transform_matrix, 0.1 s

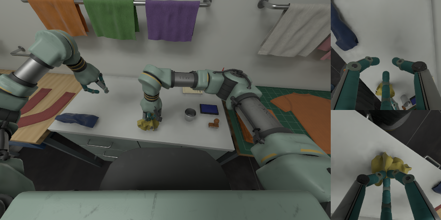R 420 76 509, 1 13 -99, 11 99 13, 2, tips 0 -8 147, 9 5 147, -7 6 147. L 532 323 598, 25 -4 -97, 97 -1 25, 34, tips 0 25 147, 22 -12 146, -22 -12 147. Base. Head 0 52. Camera 102 2 974, 62 0 -79, 0 -100 0
right matrix: -0.994 0.110 0.014 0.420 0.111 0.986 0.127 0.076 0.000 0.127 -0.992 0.509; gripper: 0.002; thumb: 0.000 -0.008 0.147; index: 0.009 0.005 0.147; middle: -0.007 0.006 0.147
left matrix: 0.025 0.967 0.254 0.532 0.999 -0.014 -0.043 0.323 -0.038 0.254 -0.966 0.598; gripper: 0.034; thumb: 0.000 0.025 0.147; index: 0.022 -0.012 0.146; middle: -0.022 -0.012 0.147
base: 0.000 0.000 0.000
head: -0.002 0.902

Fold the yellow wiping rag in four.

right matrix: -0.994 0.109 0.022 0.417 0.111 0.979 0.169 0.061 -0.003 0.170 -0.985 0.496; gripper: 0.011; thumb: 0.000 0.010 0.137; index: -0.013 -0.008 0.132; middle: 0.014 -0.008 0.132
left matrix: 0.025 0.967 0.253 0.532 0.999 -0.014 -0.043 0.323 -0.038 0.254 -0.966 0.598; thumb: 0.000 0.025 0.146; middle: -0.023 -0.013 0.147
